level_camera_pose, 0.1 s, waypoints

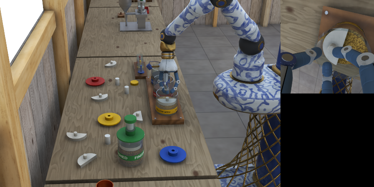R 130 823 1575, 1 95 -32, 27 30 91, 22, tips 0 -19 147, 16 9 147, -16 9 146. Base. Camera 1749, 0 47 88, 100 0 0
R533706644501595468527530591022t500500500i500500500m500500500 B500500500

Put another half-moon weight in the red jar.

Rt500501499
